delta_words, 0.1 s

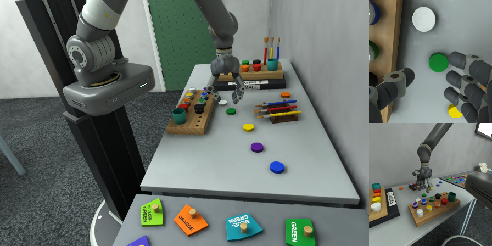R 114 450 886, 0 100 0, 100 0 -9, 47, tips 0 -36 176, 30 34 178, 0 34 178, -30 34 178. Base. Camera 530, -8 53 84, 99 14 0

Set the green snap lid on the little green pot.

R right 14 down 22 near 4 tipaway 0 open 1t500500500i500500500m500501500r500500500
